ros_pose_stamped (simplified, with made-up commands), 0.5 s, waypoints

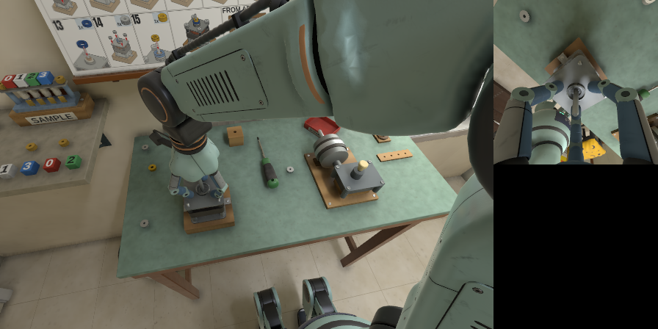R 328 242 126, -1 2 -100, 35 -94 -2, 43, tips 0 -30 147, 25 15 146, -26 15 146. Base. Camera 54 195 571, 57 -12 -81, -20 -98 0
pose: {position: {x: 0.3278, y: 0.2424, z: 0.1258}, orientation: {x: -0.984, y: -0.179, z: 0.003, w: 0.011}}
gripper: {position: 0.0435}
thumb: {thumb_x: 0.0000, thumb_y: -0.0300, thumb_z: 0.1468}
index: {index_x: 0.0252, index_y: 0.0153, index_z: 0.1463}
middle: {middle_x: -0.0255, middle_y: 0.0153, middle_z: 0.1462}
base: {forward: 0.0000, left: 0.0000, turn_left: 0.000}

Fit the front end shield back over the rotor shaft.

pose: {position: {x: 0.3280, y: 0.2436, z: 0.1311}, orientation: {x: -0.984, y: -0.179, z: 0.005, w: 0.012}}
gripper: {position: 0.0453}
thumb: {thumb_x: 0.0000, thumb_y: -0.0301, thumb_z: 0.1468}
index: {index_x: 0.0263, index_y: 0.0148, index_z: 0.1472}
middle: {middle_x: -0.0265, middle_y: 0.0153, middle_z: 0.1472}
base: {forward: -0.0002, left: 0.0003, turn_left: 0.000}
